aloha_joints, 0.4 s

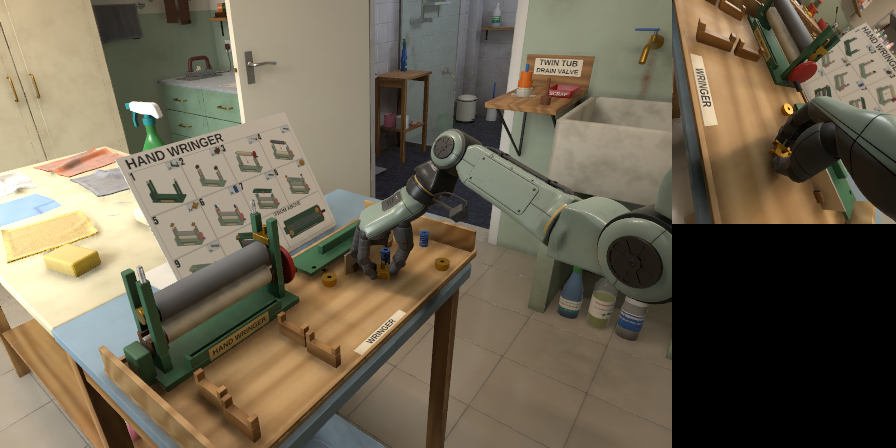R joints 75 13 86 30 -76 -66, 321 -496 810, -3 -13 -99, 98 -21 0, 19, tips 20 37 148, 31 75 150, 8 75 149, -13 49 78. Torso joints 692. Base. Camera 540 224 1282, -16 -88 -45, -98 20 -4
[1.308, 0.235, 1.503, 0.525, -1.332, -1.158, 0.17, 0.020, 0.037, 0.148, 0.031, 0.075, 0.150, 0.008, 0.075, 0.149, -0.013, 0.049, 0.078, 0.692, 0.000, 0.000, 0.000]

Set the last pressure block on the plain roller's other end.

[1.284, 0.231, 1.558, 0.511, -1.373, -1.134, 0.03, 0.022, 0.056, 0.143, 0.029, 0.066, 0.147, 0.008, 0.067, 0.147, -0.013, 0.049, 0.074, 0.692, 0.000, 0.000, 0.000]
